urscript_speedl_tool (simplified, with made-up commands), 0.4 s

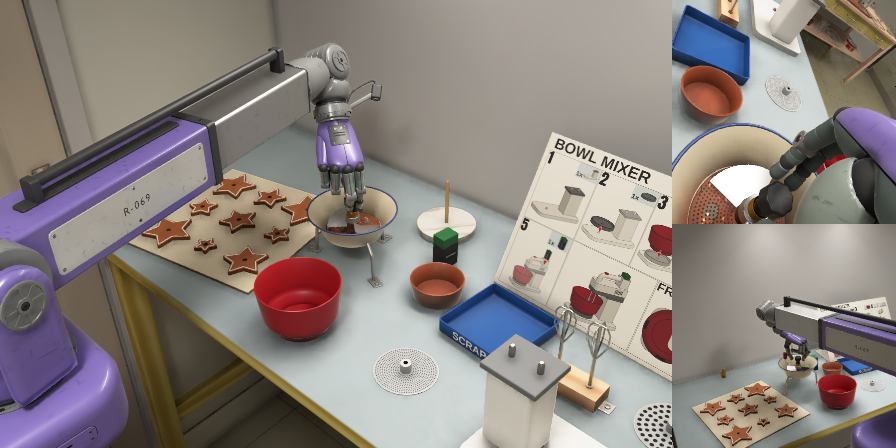R -11 695 1120, 0 100 0, 18 0 -98, 33, tips 15 24 122, 24 71 123, 7 71 123, -9 32 78, -18 32 70. Base. Camera 1683, -3 56 83, 100 5 0

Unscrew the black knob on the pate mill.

speedl(in_tool([0.000, 0.000, 0.000, 0.00, 0.00, 0.00]), a=5)
rq_move(191)
set_thumb([0.000, 0.012, 0.000])
set_index([0.000, -0.007, -0.001])
set_middle([0.000, -0.012, -0.001])
set_ring([0.000, 0.000, 0.000])
set_little([0.000, 0.000, 0.000])
set_base([0.000, 0.000, 0.000])
